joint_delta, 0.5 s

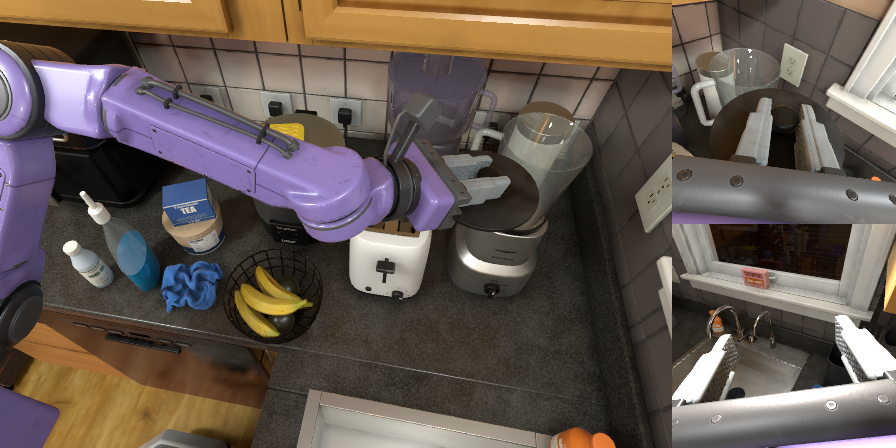R joints 148 96 73 113 93 61 -31, 500 -377 512, 87 44 -20, 48 -86 16, 94. L joints 161 36 11 92 52 49 77, 669 478 435, 79 52 -31, 55 -84 -1, 26. Torso joints 840. Camera 568 117 815, -14 56 -81, 98 19 -4

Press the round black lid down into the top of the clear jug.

R500501500500500501499500 L393565534311605346363474
